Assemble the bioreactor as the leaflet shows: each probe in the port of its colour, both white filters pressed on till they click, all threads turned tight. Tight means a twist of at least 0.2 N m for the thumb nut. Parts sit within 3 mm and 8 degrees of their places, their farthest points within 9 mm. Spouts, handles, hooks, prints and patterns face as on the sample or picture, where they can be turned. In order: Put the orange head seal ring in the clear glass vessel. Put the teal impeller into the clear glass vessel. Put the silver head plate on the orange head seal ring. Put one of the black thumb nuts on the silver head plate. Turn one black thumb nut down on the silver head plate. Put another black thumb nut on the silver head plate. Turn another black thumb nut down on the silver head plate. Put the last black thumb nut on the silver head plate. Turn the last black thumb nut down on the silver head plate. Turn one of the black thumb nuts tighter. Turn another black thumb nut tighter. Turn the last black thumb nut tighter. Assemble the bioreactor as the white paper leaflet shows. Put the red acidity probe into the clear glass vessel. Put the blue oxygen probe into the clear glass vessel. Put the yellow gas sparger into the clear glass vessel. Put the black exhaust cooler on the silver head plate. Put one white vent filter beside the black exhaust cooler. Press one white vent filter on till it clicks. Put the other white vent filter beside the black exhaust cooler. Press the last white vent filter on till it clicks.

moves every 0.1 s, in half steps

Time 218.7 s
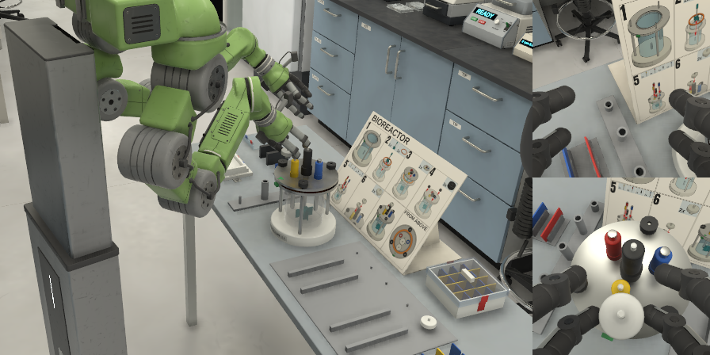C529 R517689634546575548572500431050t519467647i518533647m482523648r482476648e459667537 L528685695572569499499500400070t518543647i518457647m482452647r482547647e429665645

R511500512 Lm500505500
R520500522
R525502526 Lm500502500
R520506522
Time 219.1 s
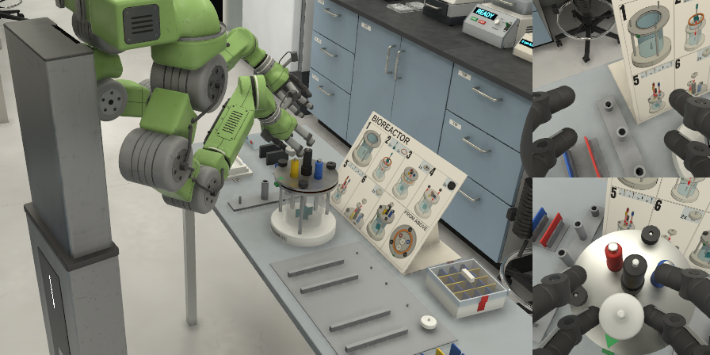C529 R520690638546575548572500431050t519467647i518533647m482523648r482476648e461667542 L528685695572569499499500400070t518543647i518457647m482457647r482544647e429665645

R511512512
R501516503
R499516497
R497512497
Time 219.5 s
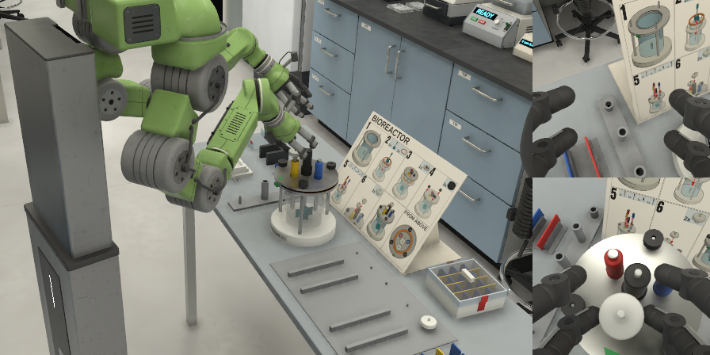C529 R522693640546575548572500431050t519467647i518533647m482523648r482476648e462668543 L528685695572569499499500400070t518543647i518457647m482457647r482543647e429665645

R499508497
hold
hold
hold
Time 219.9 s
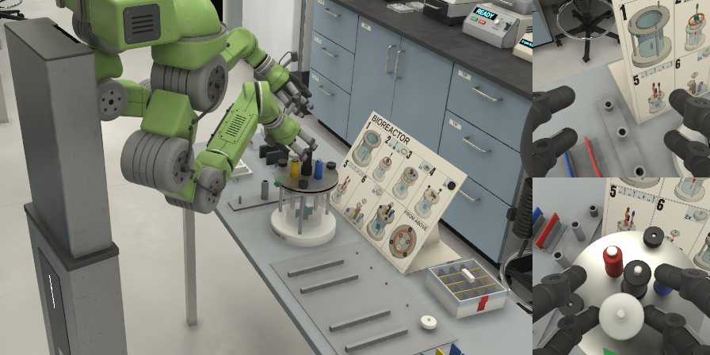C529 R522694640546575548572500431050t519467647i518533647m482523648r482476648e462669543 L528686695572569499499500400070t518543647i518457647m482457647r482543647e429665645

Rm500492498r500508498
Rm500498500r500502500
Rt500499500i500501500m500501500r500499500
Rt500498500i500502500m500501500r500499500
Rt500497500i500503500m500502500r500498500
Rt500497500i500503500m500502500r500498500
Rt500494500i500506500m500507499r500493499
Rt500497500i500503500m500510498r500490498
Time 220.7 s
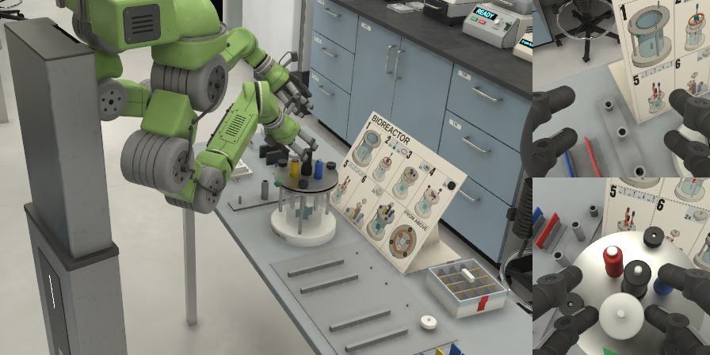C529 R522694640546575548572500431058t519463647i518536647m482527648r482472648e462669543 L528685695572569499499500400070t518543647i518457647m482457647r482543647e429665645

Rt499500500i500501500m500509498
Rt500503500i500498500
Rt500503500i500497500m500502500
Ri500498500
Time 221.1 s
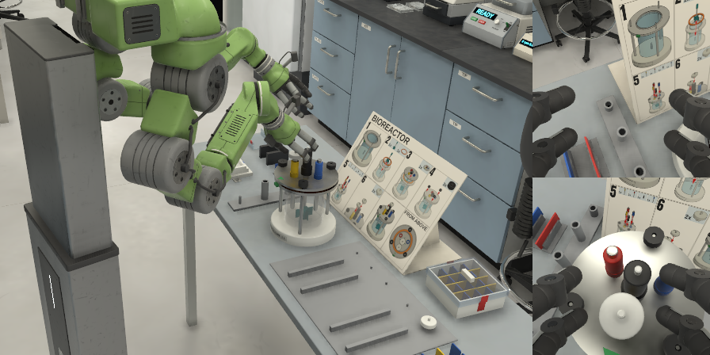C529 R522694640546575548572500431057t519464647i518536647m482536647r482464647e462669543 L528685695572569499499500400070t518543647i518457647m482457647r482543647e429665645

R498496499
R498486499
R499478497r500501500
R499478497
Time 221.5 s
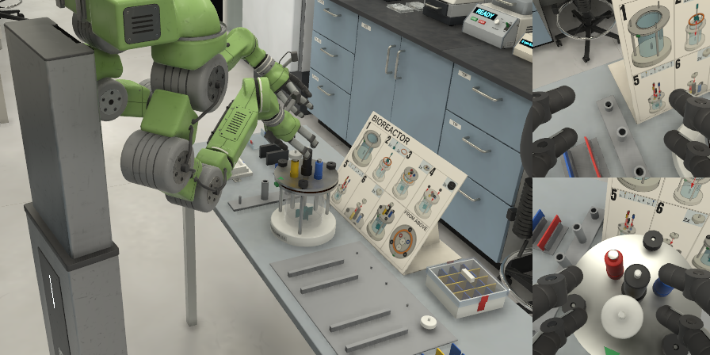C529 R522691640546575548572500431056t519464647i518536647m482536647r482464647e462668543 L528685695572569499499500400070t518543647i518457647m482457647r482543647e429665645

R499480497
hold
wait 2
R498498499
Rt500504500i500497500m500496500r500504500
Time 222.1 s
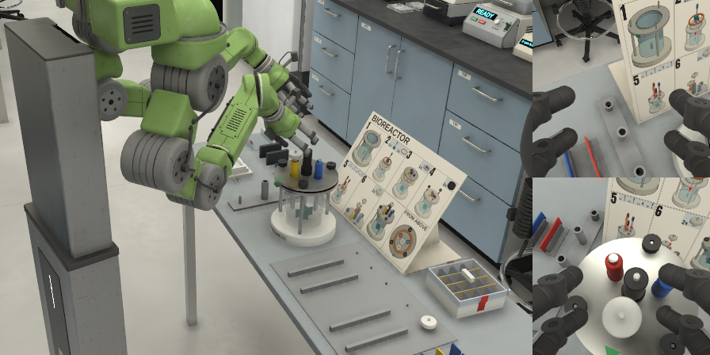C529 R522689640546575548572500431056t519464647i518536647m482536647r482465647e462667543 L528685695572569499499500400070t518543647i518457647m482457647r482543647e429665645

R499498497503502499500t500509500i500491500m500491500r500509500
R499500497t500512500i500488500m500488500r500512500
Rt500513500i500488500m500487500r500512500
R500500500t500513500i500488500m500487500r500513500
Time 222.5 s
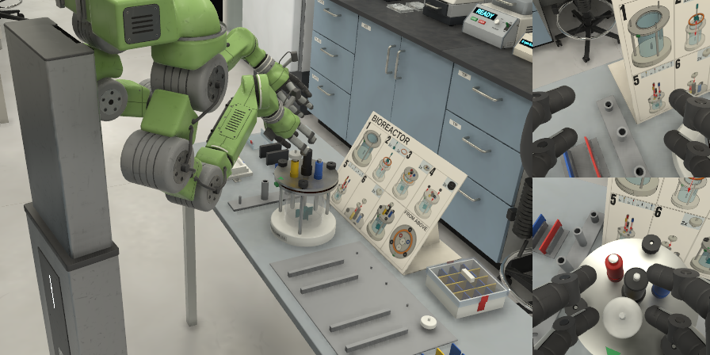C529 R522689640547574548572500430033t519476647i518525647m482525647r482476647e462667543 L528685695572569499499500400070t518543647i518457647m482457647r482543647e429665645

Rt500502499i500497499m500497499r500503499
Rt500515494i500477491m500477491r500523491
R499500497t500503500i500497500m500496500r500503500
R499502497i500499502r500501502
